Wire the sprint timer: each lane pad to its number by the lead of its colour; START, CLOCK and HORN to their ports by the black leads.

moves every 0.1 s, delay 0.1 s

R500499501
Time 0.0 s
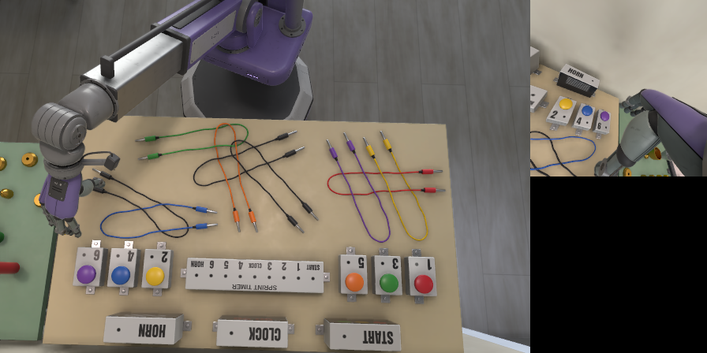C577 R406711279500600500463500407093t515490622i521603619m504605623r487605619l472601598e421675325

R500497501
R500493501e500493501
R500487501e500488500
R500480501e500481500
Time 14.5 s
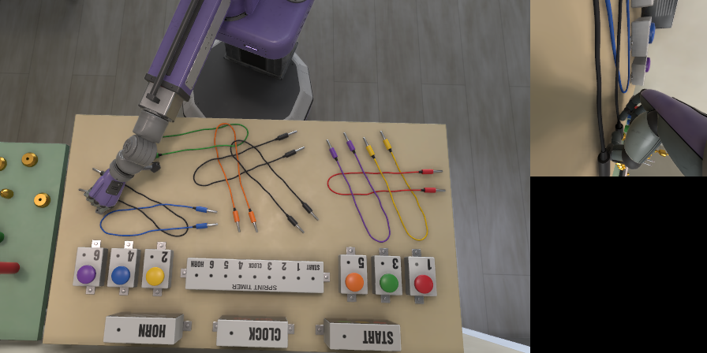C577 R381780299425565512484500401007t517528604i518566605m507535581r492530573l483531564e430739344

Rr500501503l500501502
R500498501m500501503l500501504
R500495501m500501503r500500501
R500491501
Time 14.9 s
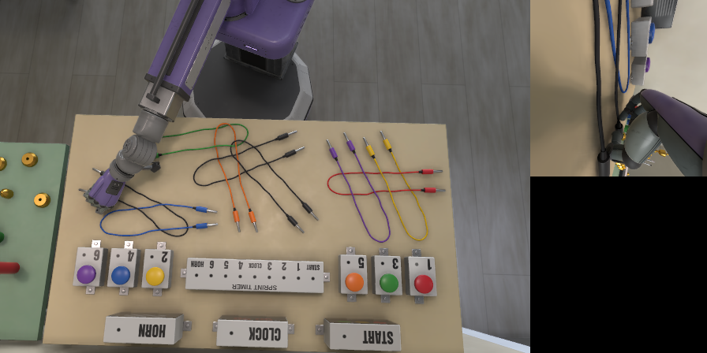C577 R381779299425565512484500401007t518529604i518566605m506536584r492531578l482532569e430739344

R500487500
R500488500
hold
hold
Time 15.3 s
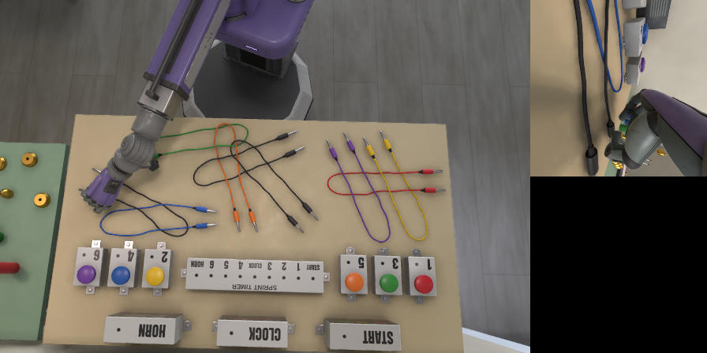C577 R381775299425565512484500401007t517529604i518566605m506536586r491531578l482532570e430736344

hold
R494498500t500498500i500502500
R489497499500501500500t499495500i499505500
R486497498500502500500t499494500i499506500
R487498498500503500500
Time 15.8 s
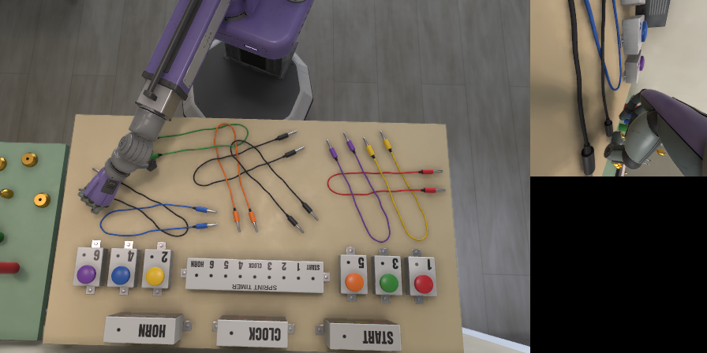C577 R379775299425565513483500401011t517527604i518568605m506536586r491531578l482532570e429735343

R491498499
hold
hold
hold
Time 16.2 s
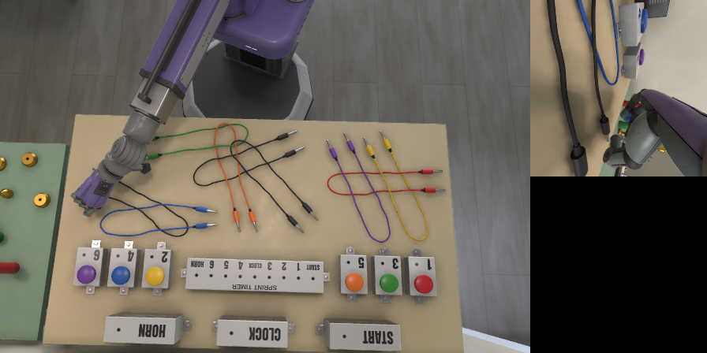C577 R376774298426565515481500402017t517523604i517573605m506536586r491531578l482532570e426735341

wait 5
R506501504499503500500
R511503507499506499500
R510503506
R504501503500503500500
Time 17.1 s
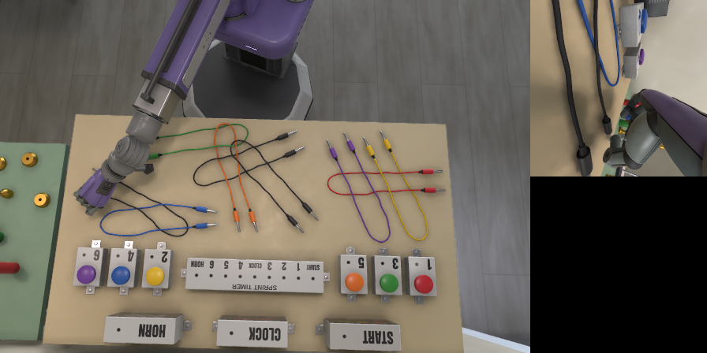C577 R378775299427566517477499403017t517523604i517573605m506536586r491531578l482532570e428735342

hold
hold
hold
R500504501t501503500i501496500
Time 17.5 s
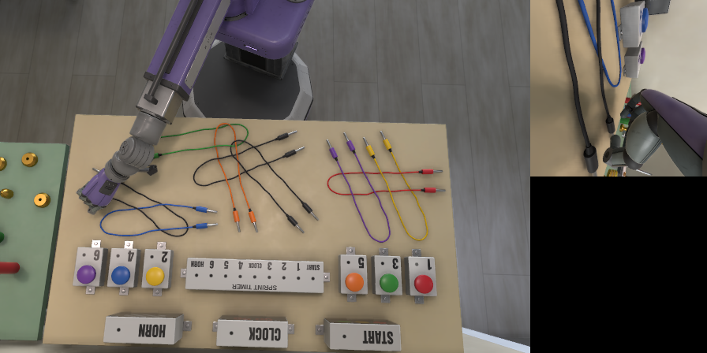C577 R379775300427566519475499403017t517523604i517573605m506536586r491531578l482532570e430736341

R500509501t501505500i501495500
R500510501i501495500
R500508500i500495500
R500505500t500502500i500495499
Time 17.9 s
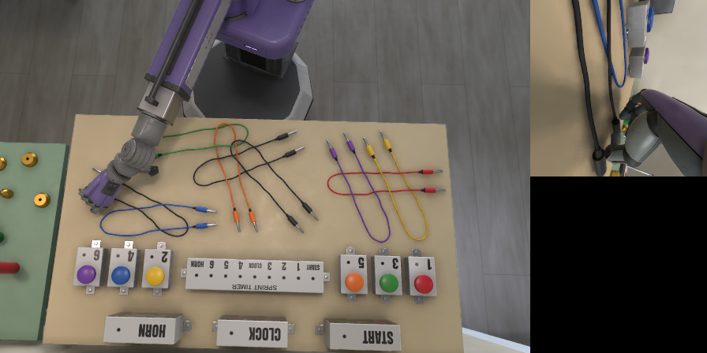C577 R379779300427566519475499403010t518527604i518568605m506536586r491531578l482532570e430738341

R500503500t500502500i500495499
Rt500503500i501495499
Rt500503500i501495499
Rt500504500i501495499
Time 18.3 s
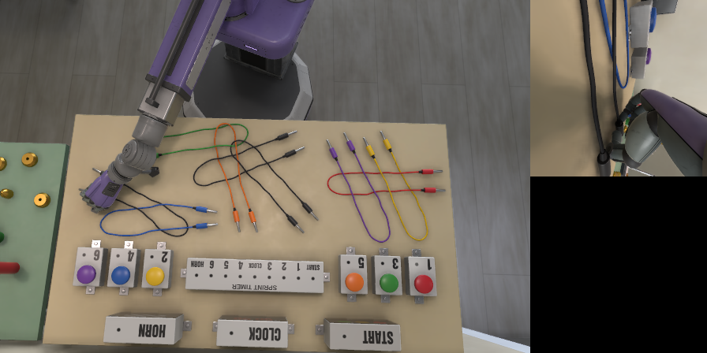C577 R379780300427566519475499403004t517530604i518562604m506536586r491531578l482532570e430739341

Ri500495499
Rt500504500i500496499
R499499501t501504497i501495497r500500499l501500500
R499497501t502516490i503485489m500499497r500499496l501499497
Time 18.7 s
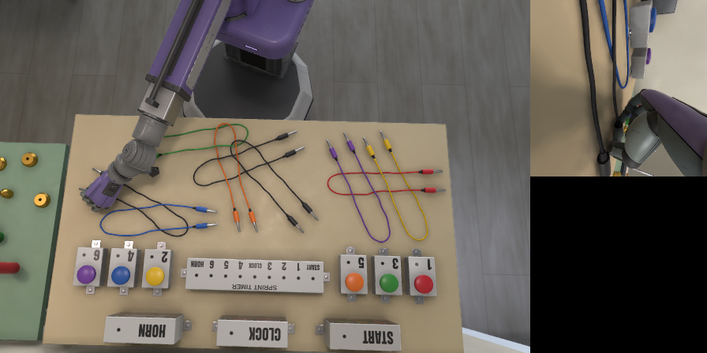C577 R379780300427566519475499403000t517533605i519559604m506536586r491531578l482532570e430739341

R500493501t504524483i506478481m500498496l501499496
R501488500t502520487i504482486m500498496r500499496l502499496
R502483499t502515490i503486490m500498496r500499496l502500496
R504479497t501512492i502489493m500498496r500499496l501500496
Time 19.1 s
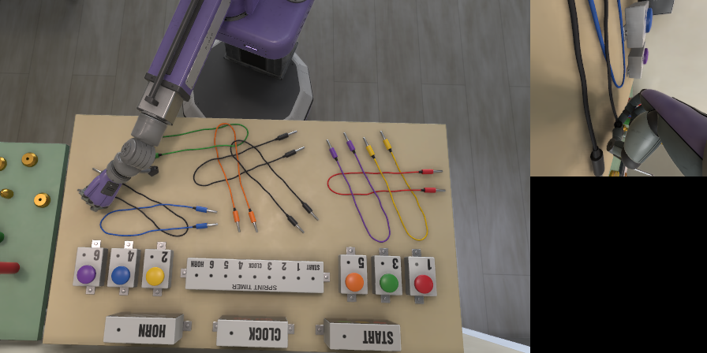C577 R379777300427566519475500403000t518535604i519557603m506534582r492530575l483531566e430737341

R504482498m500499496r500499496l501499496
Rm500499496r500499496l500499496
R501497500m501499496r500499496l500500496
Rm501499496r500499496
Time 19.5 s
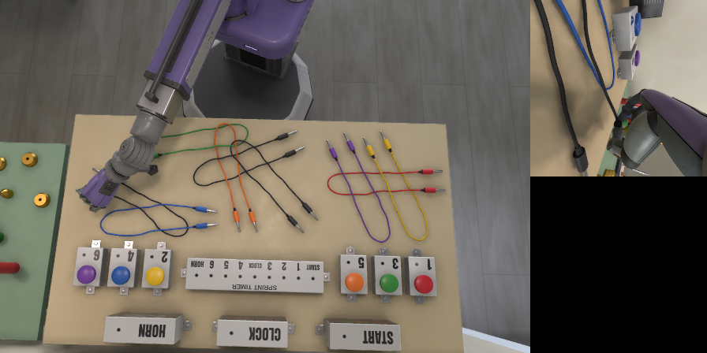C577 R381771299427566519475500403000t519535605i521558603m506533577r492529570l483530560e431732340

Rm500499496r500499496l500500498
R500498501500500499500m500500496r500500496
R500492500498502496500
R501484499495505493500
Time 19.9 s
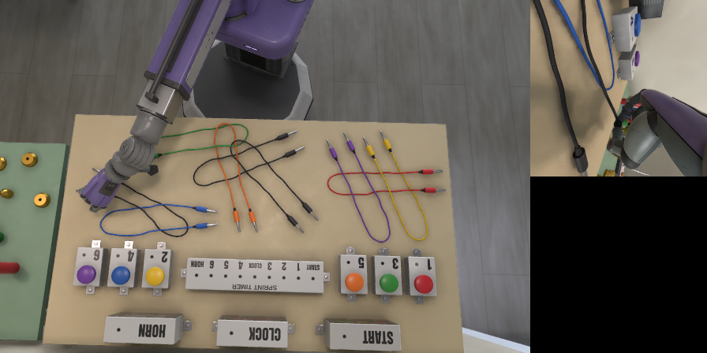C577 R381771299428567519475500403000t519535605i521558603m507532572r492528566l483531557e431732340

R506476495492508488500t500511491m500500498r500500497
R512471490489510484500
R522469482487512481500
R531470476486513480500
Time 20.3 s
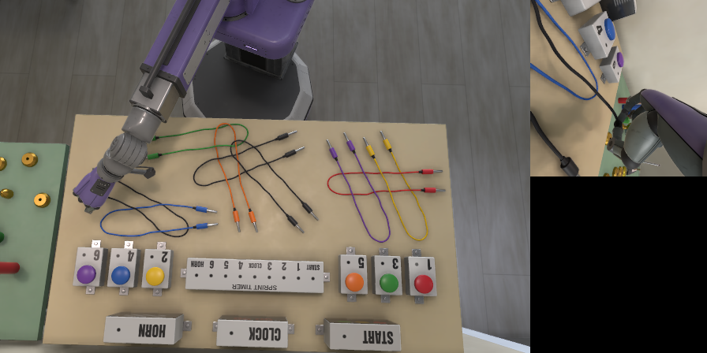C577 R385762296443580517463494407000t518535604i521558603m507532570r492528565l483530557e430723338

R541474469486513479500
R547480465486513478500t501514489i501486491r500501498
R551487463486512479500t502517487i502483488
R551492463487511480500t502520485i503481486
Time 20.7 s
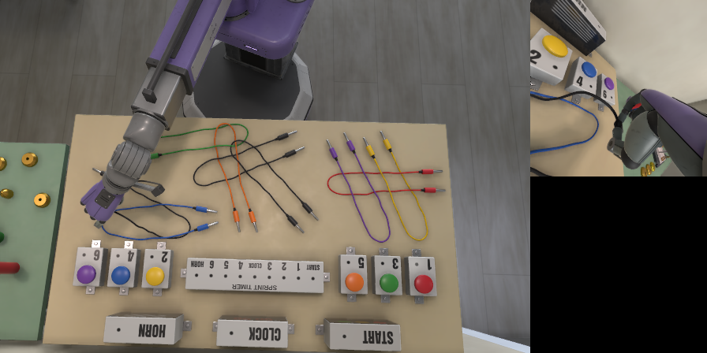C577 R403754283471595509445491417000t518536604i520558603m507532570r492528564l483530557e436710329

R552496462487510480500t503522482i504479484
R553498461487510480500t503525479i505477481
R553499462487509479500t503526477i506476479
R552499463487509479500
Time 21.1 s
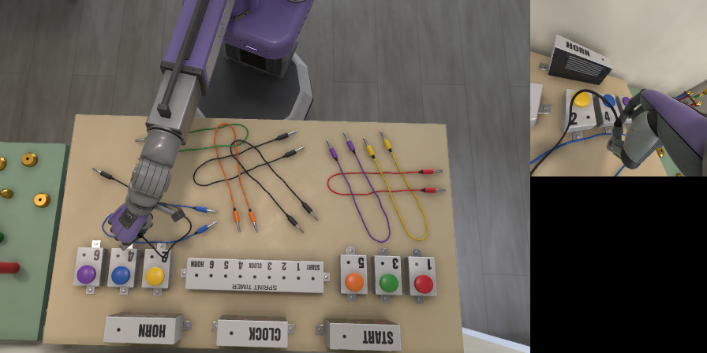C577 R425753267498600494431494428000t519536605i519558603m507532570r492529564l483530557e446707319

R549501465487509478500
R546502467486509478500
R540504471486509478500
R534504476486508478500
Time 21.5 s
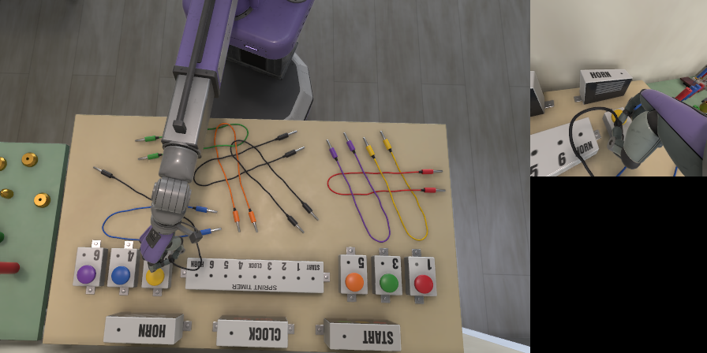C577 R446753252525594475422504437000t519536605i519558603m507532570r492529564l483530557e454708311

R524506483487507478500
R516507488488507480500
R508509494492505487500
R503509498t502524477i505477481l501501500
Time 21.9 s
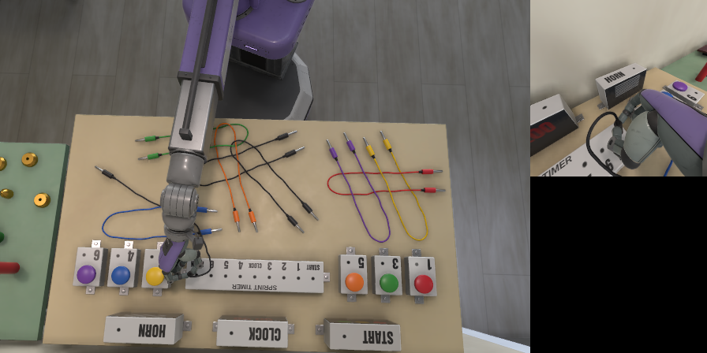C577 R456755245546578458419517444000t519536605i519558603m507532570r492529564l483530557e457713309

R500507501499500499500t501520481i504480485m500500499r500500498l501501499
Rt501516485i504484489m500499498r500499497l501500498
Rt500512489i502487493
Rt500511489i502488493m500500499r499500499
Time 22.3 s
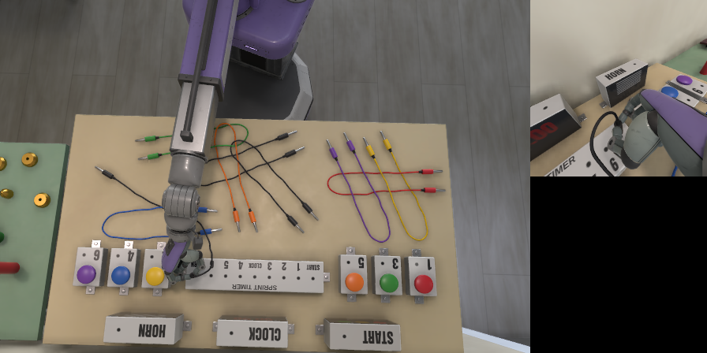C577 R457758244547576456419518444000t519536605i519558603m507532569r493528562l483531555e457717310

Rm500501501l500500501
hold
hold
hold
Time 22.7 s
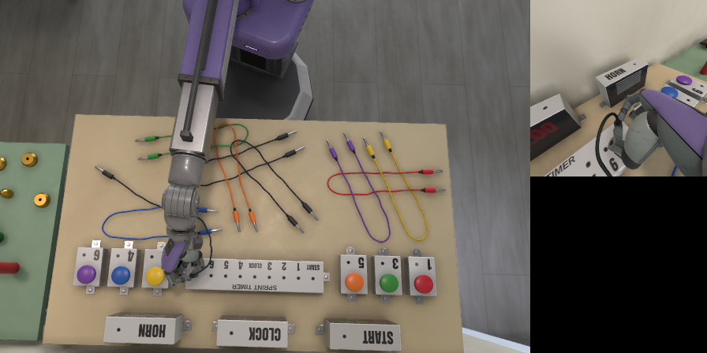C577 R457758244547576456419518444000t518537604i522559604m507532569r492528562l482531555e457717310

Rt501510491l501500502
hold
hold
R499500501500500501500
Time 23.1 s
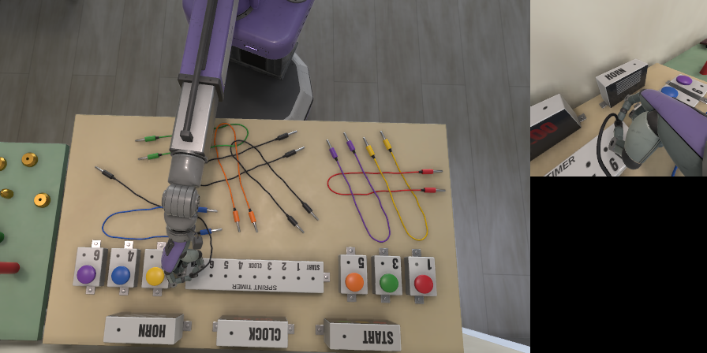C577 R457758244547576456419518444000t517537604i522559604m507532569r492528563l483531556e457717310

R500501501499500502500
R500502501t503510492r500501500
R500503501
R499503501
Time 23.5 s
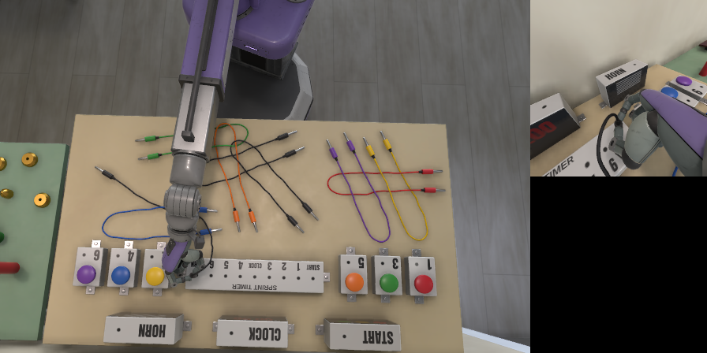C577 R457759244546577456419516444000t517537604i522559604m507532569r492529563l483531556e457718310

R499504501
R499504501
R500503501
R500501501
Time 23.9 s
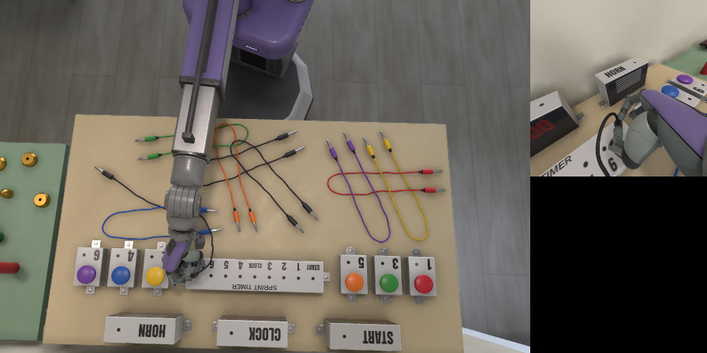C577 R456761244546577456419516444000t517537604i522559604m507532569r492529564l483531556e457719310

hold
R499499501
hold
hold
Rt503510492i499486491
